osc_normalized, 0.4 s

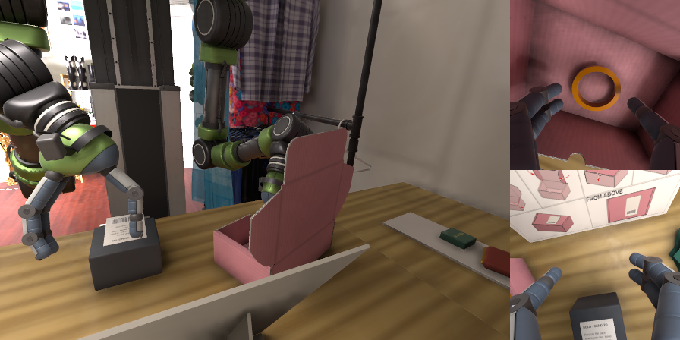R 441 -90 970, 38 3 -92, -9 -99 -7, 89, tips 0 -54 146, 12 53 147, -12 53 147. L 372 244 848, 0 0 -100, 59 -81 0, 86, tips 0 52 145, 12 -51 147, -12 -50 147. Base. Camera 800 -24 1174, -85 42 -32, 43 90 4

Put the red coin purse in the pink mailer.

[0.000, 0.000, 0.000, 0.000, 0.000, 0.000, -0.43, 0.000, 0.000, 0.000, 0.000, 0.000, 0.000, 0.000, 0.000, 0.000, -0.118, 0.092, 0.310, -0.001, -0.036, 0.083, -0.41, 0.000, 0.000, 0.000, 0.000, -0.014, 0.001, 0.000, -0.007, -0.006, 0.000, 0.000, 0.000]
